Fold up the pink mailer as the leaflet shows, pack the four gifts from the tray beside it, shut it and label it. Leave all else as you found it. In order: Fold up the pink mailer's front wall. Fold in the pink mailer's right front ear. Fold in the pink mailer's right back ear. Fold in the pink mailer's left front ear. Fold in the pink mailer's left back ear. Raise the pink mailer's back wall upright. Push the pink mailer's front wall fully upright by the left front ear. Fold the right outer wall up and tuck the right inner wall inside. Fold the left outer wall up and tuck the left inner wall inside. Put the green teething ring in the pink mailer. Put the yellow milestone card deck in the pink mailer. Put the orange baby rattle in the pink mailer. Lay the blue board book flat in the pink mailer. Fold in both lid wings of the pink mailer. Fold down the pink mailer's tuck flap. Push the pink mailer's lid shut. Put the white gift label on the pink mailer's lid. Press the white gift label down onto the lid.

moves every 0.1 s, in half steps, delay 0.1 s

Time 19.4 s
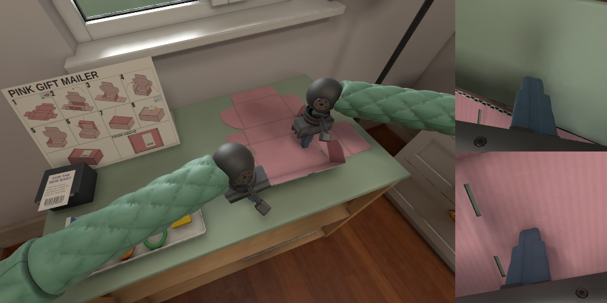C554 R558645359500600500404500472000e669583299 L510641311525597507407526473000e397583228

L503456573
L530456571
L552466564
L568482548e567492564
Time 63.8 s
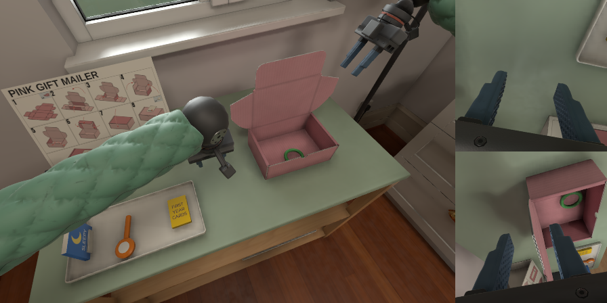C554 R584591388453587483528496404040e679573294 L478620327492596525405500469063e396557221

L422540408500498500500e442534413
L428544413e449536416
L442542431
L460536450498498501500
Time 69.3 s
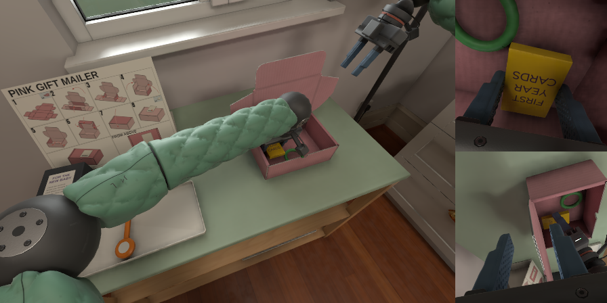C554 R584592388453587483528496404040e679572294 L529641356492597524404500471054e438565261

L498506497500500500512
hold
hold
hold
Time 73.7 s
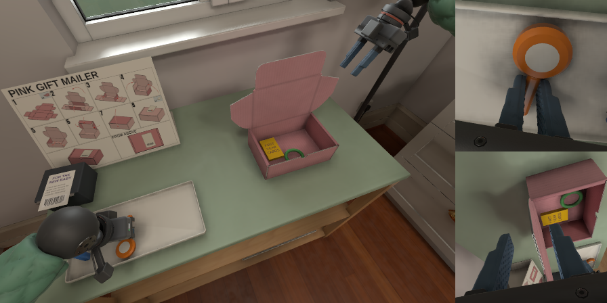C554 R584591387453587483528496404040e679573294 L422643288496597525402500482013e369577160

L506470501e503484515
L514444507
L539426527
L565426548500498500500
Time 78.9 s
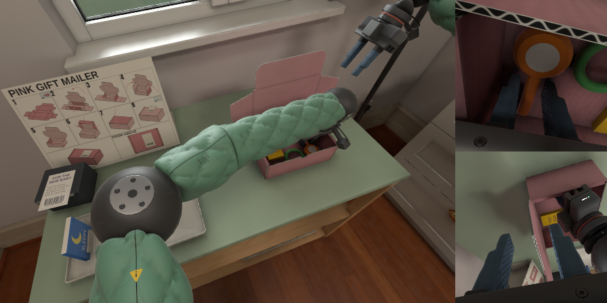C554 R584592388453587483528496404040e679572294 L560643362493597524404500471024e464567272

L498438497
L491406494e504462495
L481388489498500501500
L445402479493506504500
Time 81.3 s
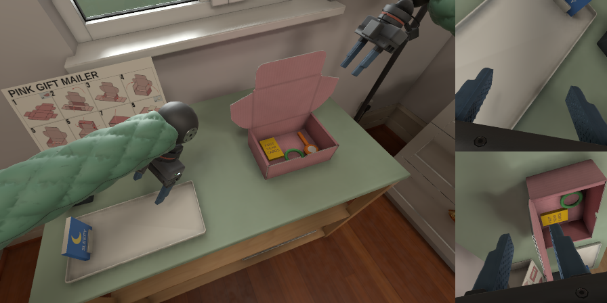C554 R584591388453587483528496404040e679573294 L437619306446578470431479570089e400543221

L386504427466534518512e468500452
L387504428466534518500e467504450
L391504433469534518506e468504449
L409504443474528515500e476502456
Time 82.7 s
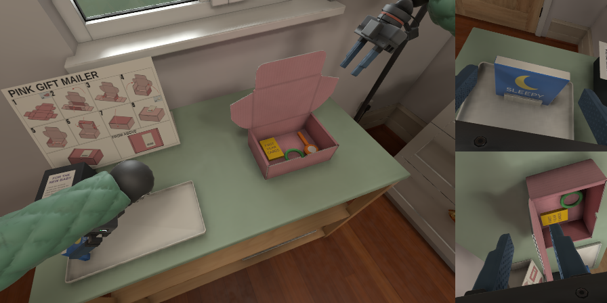C554 R584591387453587483528496404040e679573294 L401622283422555471465500594110e387542197

hold
hold
L491508494
L482516491501500502500
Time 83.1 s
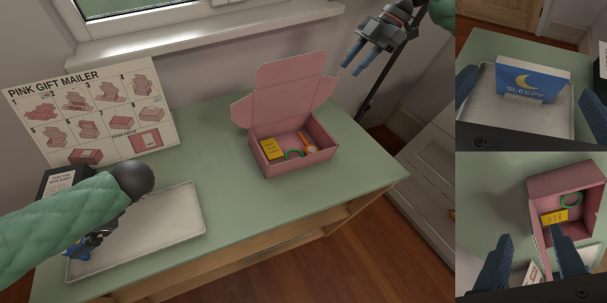C554 R584591388453587483528496404040e679573294 L401622283422555471465500594110e387542197

L476520489
L477520491
L483516492
L489508495500500500460
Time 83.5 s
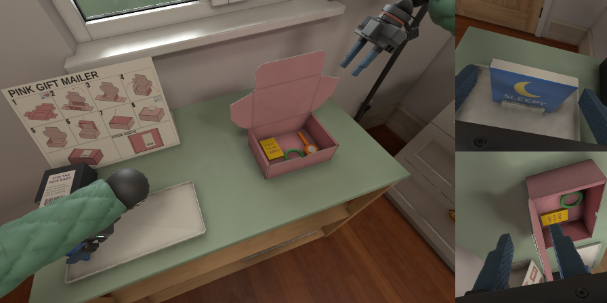C554 R584591387453587483528496404040e679573294 L396627282421554471465500594110e385545195

L495502496500500500460
L501498497500500500460
L501496497500500500460
L501496497500500500490
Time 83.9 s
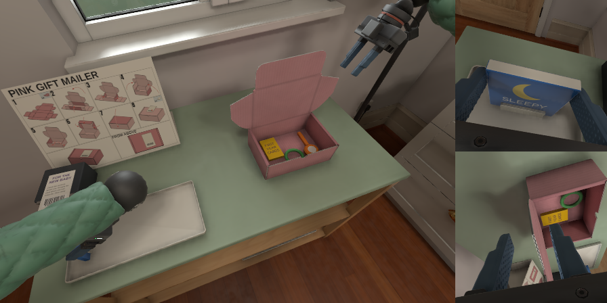C554 R584591387453587483528496404040e679573294 L395628281421554471465500594090e384546194

L502496499500500500490
L502494499500500500490
L502480499
L501464497
L501456497e509482506
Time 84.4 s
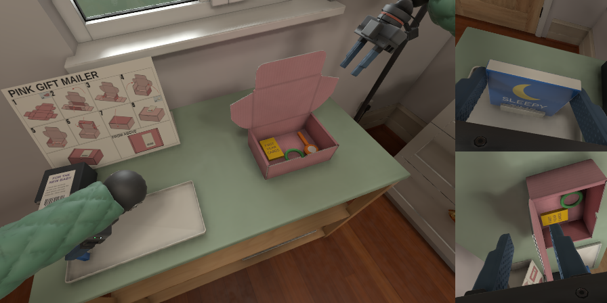C554 R584591388453587483528496404040e679573294 L395627281421554471465500594090e384545194

L508454502502500499500
L538440521506500487500
L570434540508500473500
L594454555512500461500e521488539
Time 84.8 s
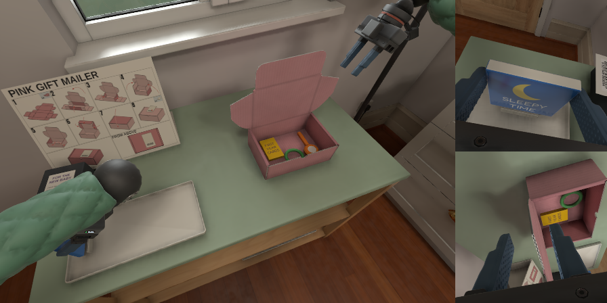C554 R584591387453587483528496404040e679573294 L398616283424558472465500594090e385541192

L607484563516502451500e521500546
L611500566516502448500e518514548
L612504567518502447500e515522548
L610504564518502447500e514524546
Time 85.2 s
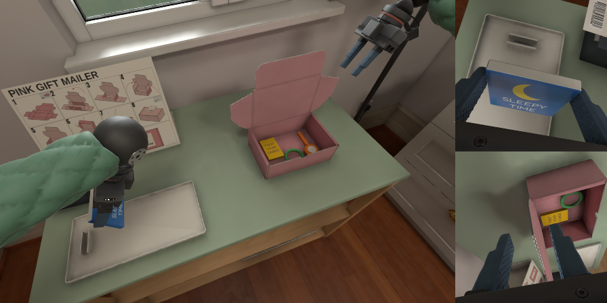C554 R584592388453587483528496404040e679573294 L420611297447583480466501594090e388540199

L612502567519500446500e514528546
L611504566518500447500e513534544
L611506566518502447500e512544547
L609504567518502447500e511548545
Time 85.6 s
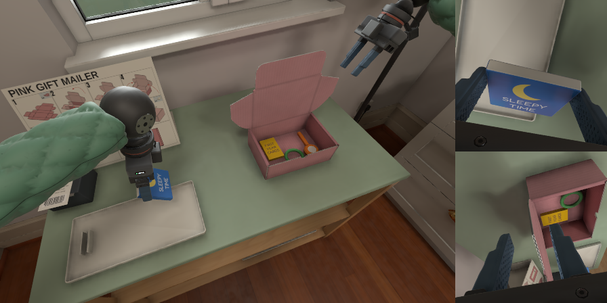C554 R584591387453587483528496404040e679573294 L444612312483598493468501595090e390545206

L611504566518502447500e513548544
L613504564518500445500e514554546
L613504562518500447500e515560548
L614502556514500460500e527550559
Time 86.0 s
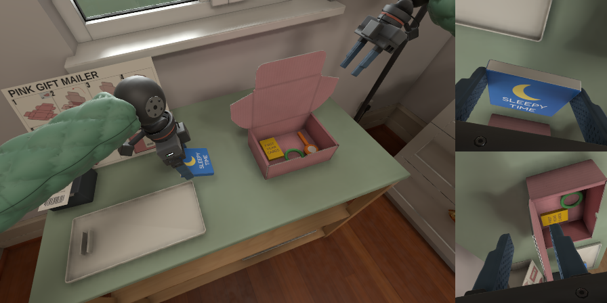C554 R584592388453587483528496404040e679573294 L468613327521598506469501595090e392553214

L620502550512500471500e541536569
L627502543508500480500e554524577
L625502537506500484500e559520578
L627502536504500485500e565520579
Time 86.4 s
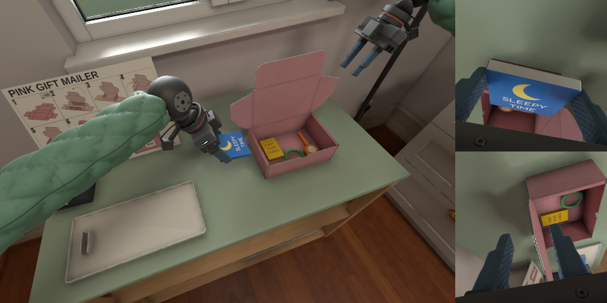C554 R584592388453587483528496404040e679573294 L493614338543589513470500595090e398559226

L624502535504500488500e568522577
L620508533503500491500e574524578
L620516533504500492500e577524576
L594518526e567518561
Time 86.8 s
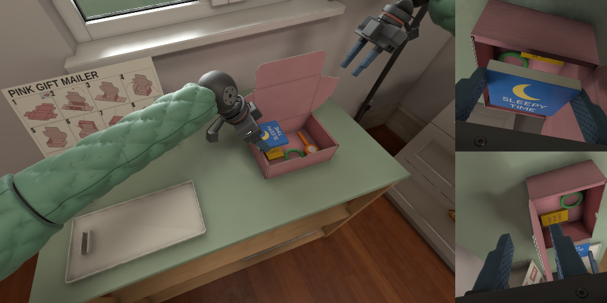C554 R584591388453587483528496404040e679573294 L521615347550585515470501595090e412561241

L567514518e557516549
L533506507
hold
L498498497
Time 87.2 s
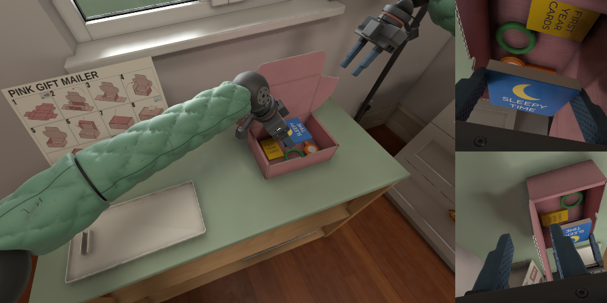C554 R584592388453587483528496404040e679572294 L536619352552584516470500595090e421562249

hold
hold
hold
L497496499
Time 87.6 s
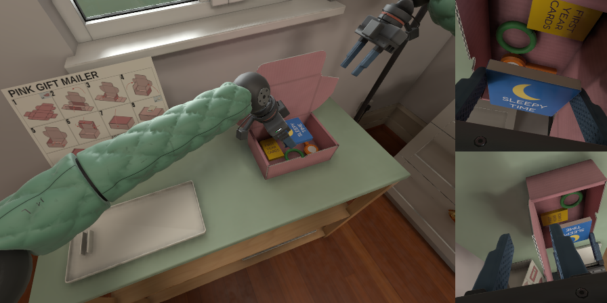C554 R584591388453587483528496404040e680572294 L536619352552584516470500595090e421562249

L496496498
hold
hold
hold
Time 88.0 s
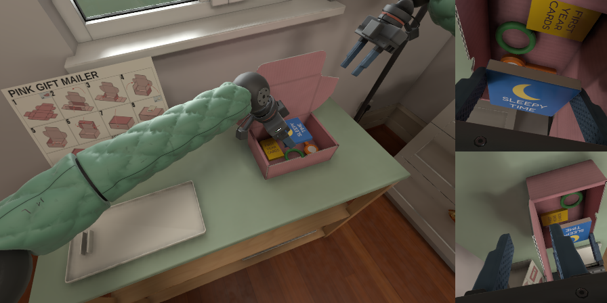C554 R584591388453587483528496404040e680572294 L536619352552584516470500595090e421562249

L499510498
L499526498
L499546498
L499556498e509540513
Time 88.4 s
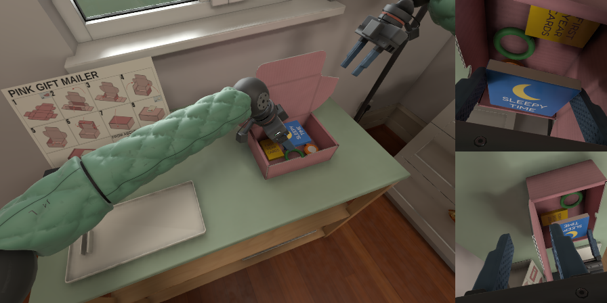C554 R584591388453587483528496404040e679572294 L536623352552584516470500595090e421564250

L501562497e513538516
L502556499e513544516
L499546498e512540514
L499530498e509532511
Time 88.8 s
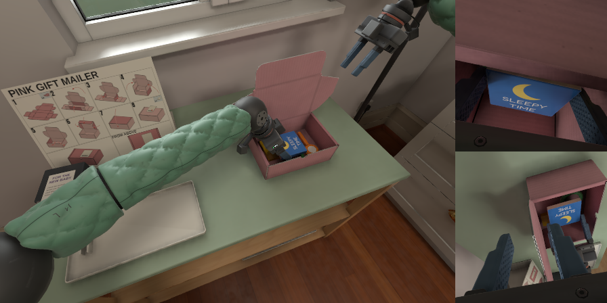C554 R584592388453587483528496404040e679573294 L536637352552584516470500595090e422570251

L498514497e508522509
L499504496500500500513e512516511
Le511514509
hold
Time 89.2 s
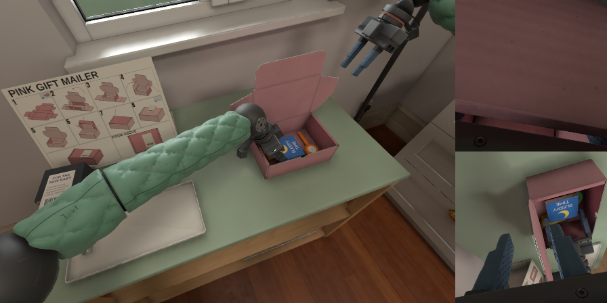C554 R584592387453587483528496404040e680572294 L536640352552584516470500595103e422573251

hold
L499492498
L499470498
L499442498e508488504
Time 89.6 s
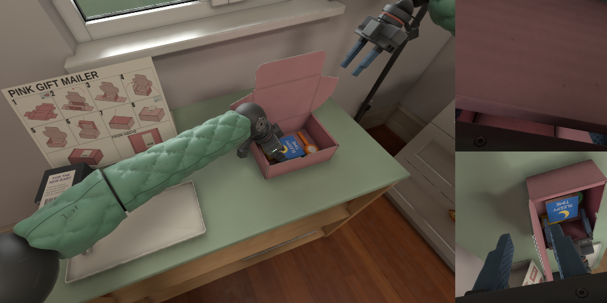C554 R584592388453587483528496404040e679573294 L536639352552584516470500595103e422573251

L493410497e504472499
L482388495500500500484e502462496
L452390493e486464483
L424406491498500501467e472476473
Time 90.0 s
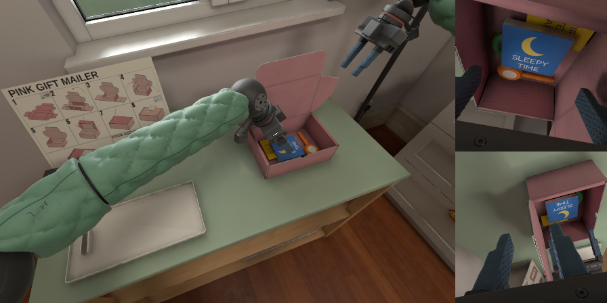C554 R584592388453587483528496404040e680573294 L534620351552584516470500595103e420564249

L406422488e463488467
L398430488498500501471e462490465
L394434489497500502500e465492466
L395436491498500504487e470494469
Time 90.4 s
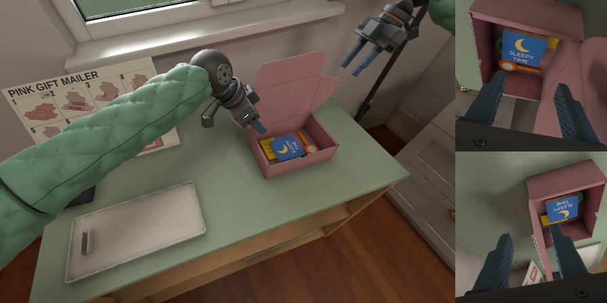C554 R584591388453587483528496404040e679572294 L513603349551585515470501595053e411558239

L397440508498500504500e485492481
L411448528497500502500
L442468546497500502500
L474490551
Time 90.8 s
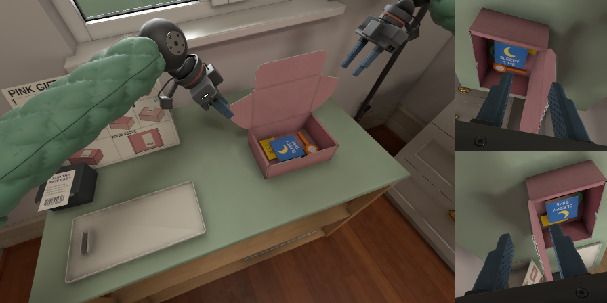C554 R584591387453587483528496404040e680573294 L493592353549586514470502595040e406555233

L493498533499500503500
L499498510
hold
hold
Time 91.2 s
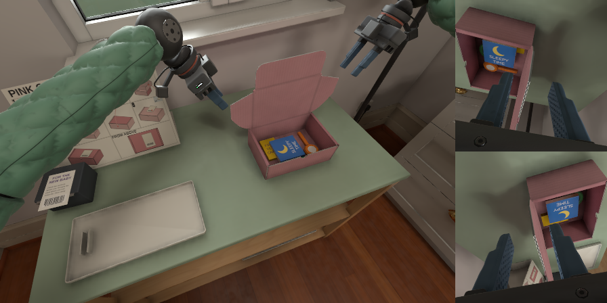C554 R584592388453587483528496404040e679573294 L491592359548587513470503595040e409555237

hold
hold
L500498500
L500498500
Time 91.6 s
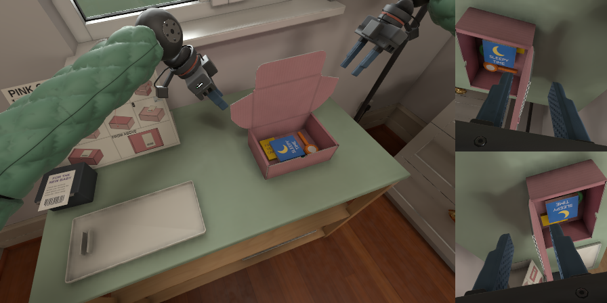C554 R584592388453587483528496404040e680573294 L491592359548587513470502595040e409555237

hold
hold
R486516493501500502492 L511518498500500500493e514512517
R473538489501498502485 L523538502500500500486e518520524
R471550488 L528548506e521530527
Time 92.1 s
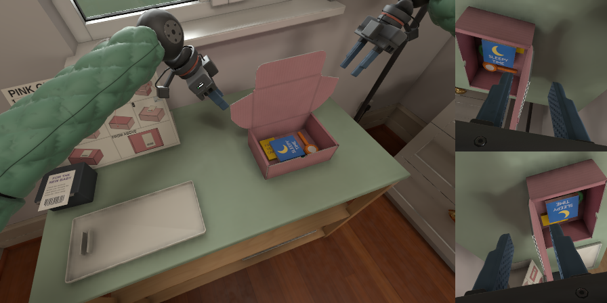C554 R583593387453586483528497404040e680573294 L492593359548587513470502595040e410555237

R472544490503498501484 L525546505502502499494e519530526
R476534489 L520536501
R482520491503500501478 L513520498502500499478
R490506492 L508510497
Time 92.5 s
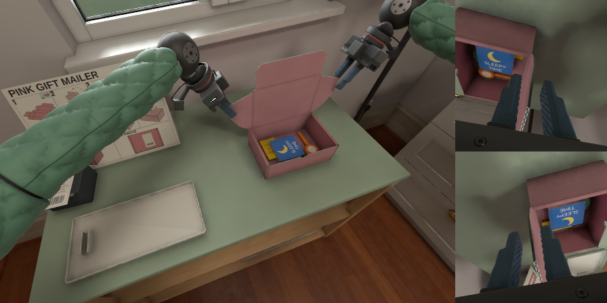C554 R578603385453586483530498405022e680578295 L497603361548587513471502596022e412559240

R497500495500500500500 L501502497500500500500
hold
R496500498500502500500 L501502497500498500500
R496500491500512500500 L502502492500488500500
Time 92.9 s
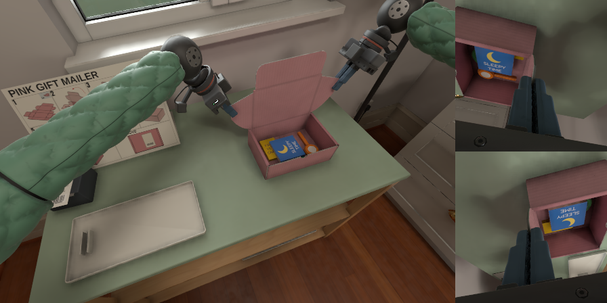C554 R577604385452587484529498404002e680579295 L498604361549586513470502596003e412560240

R499500484501524502500 L504502485501476502500
R499500474503540501500 L511502476504462502500
R499500467503552501500e549500472 L516502473504450502500e487466477
R496502464503556501500e548494471 L519504471503444501500e498452482
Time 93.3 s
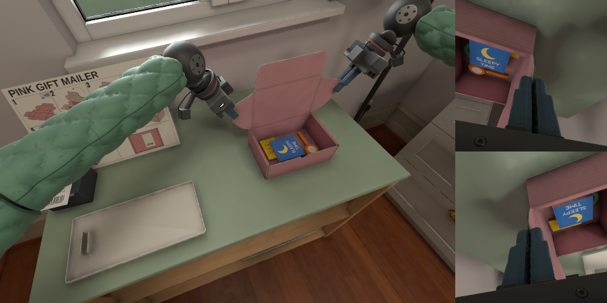C554 R577604382450586494512500401002e687580291 L499604358545586523454500589003e408557236

R494502466503556501500e537494476 L522504471503444501500e508450490
R489502466504556502500e530494480 L524504474503442501500e519446497
R487502466502558503500e521490484 L526504478503442501500e529442504
R483502468502556503500e511488491 L527504479503444498500e539444512
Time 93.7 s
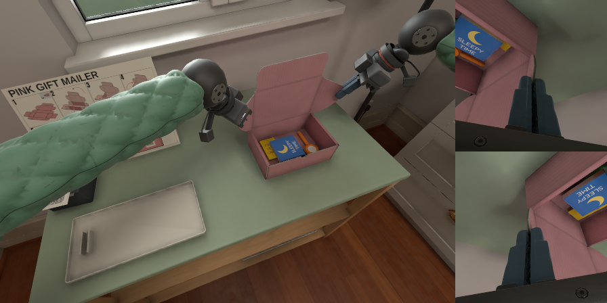C554 R577605375451585518470503405002e699577283 L503605353530585542421497562003e408544230

R482502469502556503500 L528506481503444498500e548450521
R478502471502556503500 L531506484503444498500
R478502474502554503500 L531506489503444498500
R474502476502556506500 L531506492505444497500
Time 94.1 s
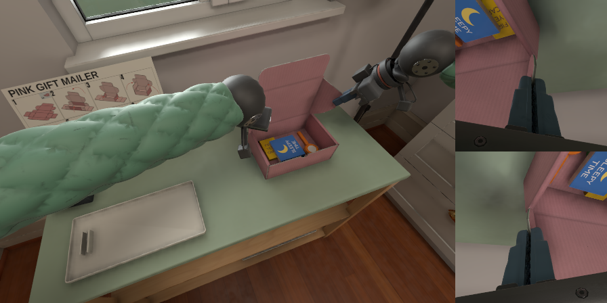C554 R574605369461583540433504426002e702573281 L509605349510583555403497523003e416531232

R474504476504556507500 L532508493508444497500e570474544
R474508476511552509500 L531512492515448497500e570478544
R478514474519548514500 L528516488523452499500e566490545
R484522472528538517500 L525524483532464501500e557504542
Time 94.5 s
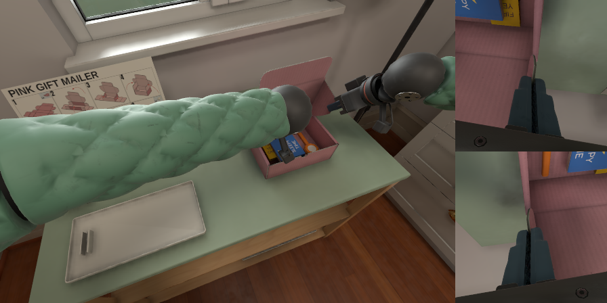C554 R569607364476579557408501460002e698572283 L516607348487578561402498481003e429523239

R491528472538526518500 L518532481539474505500e548514540
R501534473546510515500 L511538476547490509500e537526538
R506538477549496513500 L503540476549502516500e526532536
R508532483540490507500 L498534479537508516500e521534532
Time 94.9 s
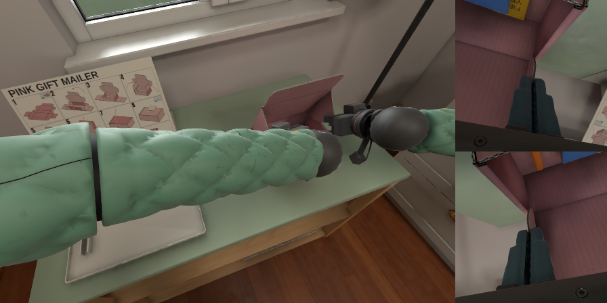C554 R568613359480557580403496478002e701580282 L520613344471557577407503463003e438523245

R507520488530492502500 L497524485526508514500e514528524
R503508493517496501500 L496512491514506507500e511520517
R499502496 L498506494e508514512
R498496497500500500500 Le507512510
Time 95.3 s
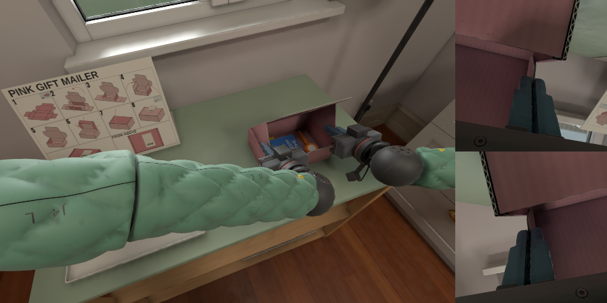C554 R569619357473536589404499472002e706588278 L520619342471536589405501469003e441527249

hold
hold
R498498501501498502512
R500498500503498501500
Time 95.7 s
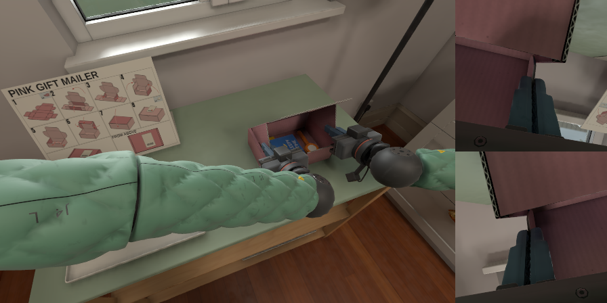C554 R570619357473535590404499472002e706588278 L520619342471536589405501469003e441527249

R506490479
R515478454
R534464439498492494500e542480462
R549456441493482486500e562462442 Le503510508
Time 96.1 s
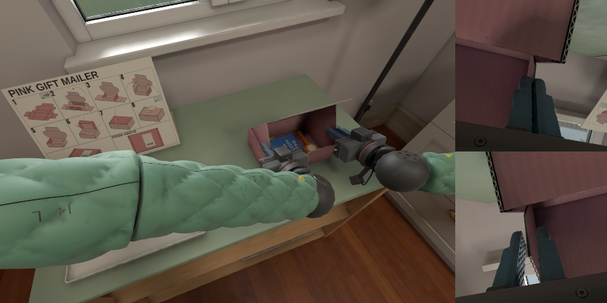C554 R571617352472534590404499471014e709588276 L520619342471535589405501469003e441527249

R554450469485470474500
R547446502480460463500
R524434525478454459500
R501428531478454459500
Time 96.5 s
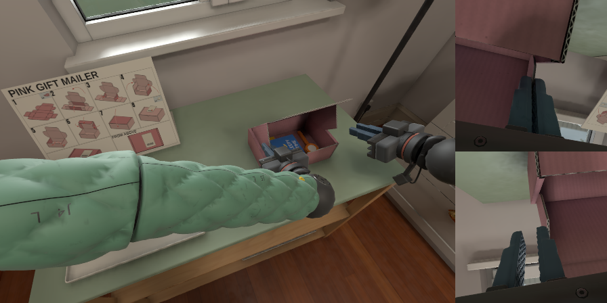C554 R582607346463548579413512452014e722578263 L520619341471536589405501469003e441527249

R491428530479454461500 L496498498
R490428528478454459500
R490428528478454459500
R485432524479454461509e432442550
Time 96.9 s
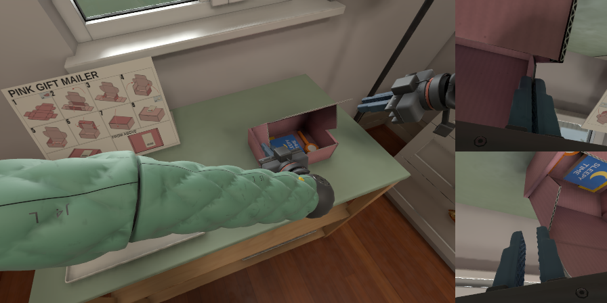C554 R582593353457571556441525423014e717563266 L520619341471536589405501469003e441527249

R469442518479452461500e415442559
R451458509479454461526
R425476499478454459500
R408490492478456459519
